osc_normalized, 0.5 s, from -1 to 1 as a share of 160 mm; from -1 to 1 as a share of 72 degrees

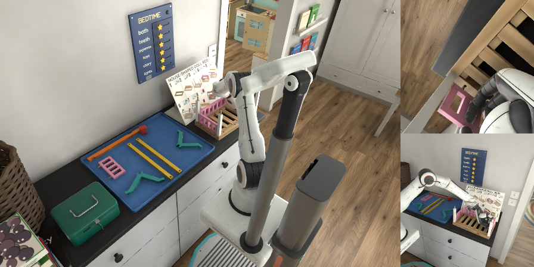R 497 -631 112, -5 -100 -4, -2 4 -100, 0, tips 25 53 154, 27 81 156, 9 64 89, -15 61 79, -31 59 72. Base. Camera -237 675 1086, 49 -57 -67, -75 -66 2

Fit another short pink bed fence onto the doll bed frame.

[0.009, 0.006, -0.024, 0.000, 0.000, 0.000, 0.99, 0.000, 0.000, 0.000, 0.000, 0.000, 0.000, 0.000, 0.000, 0.000, 0.000, 0.000, 0.000, 0.000, 0.000, 0.000, 0.000, 0.000, 0.000]
